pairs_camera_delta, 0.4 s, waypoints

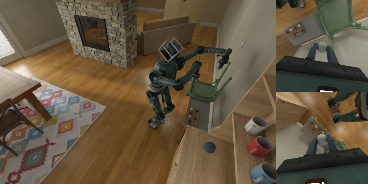R 572 -112 1367, 1 73 69, -53 -58 62, 33. L 1003 -295 1562, 1 72 69, 88 -33 34, 33. Base. Camera 2033, 0 -73 -69

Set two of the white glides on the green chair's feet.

R: position x=+0 y=+0 z=+0 grip=-11 | L: position x=+0 y=+0 z=+0 grip=-11 | base forward=-16 left=+47 turn_left=-1.3
